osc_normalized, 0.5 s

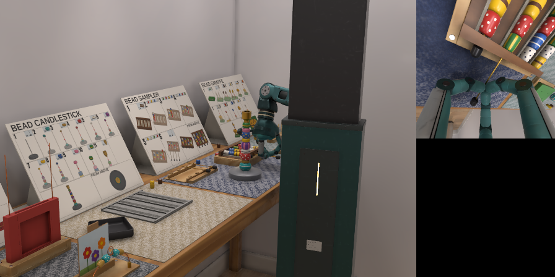R 196 247 35, 33 -4 -94, 93 -17 33, 1, tips 0 -10 137, 7 4 136, -7 4 137. Base. Camera -1734 -240 560, 91 34 -23, 36 -93 1

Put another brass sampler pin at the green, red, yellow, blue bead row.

[0.008, 0.077, -0.002, 0.000, 0.000, 0.000, 0.99, 0.000, 0.000, 0.000, 0.000, 0.000, 0.000, 0.000, 0.000, 0.000, 0.000, 0.000, 0.000]
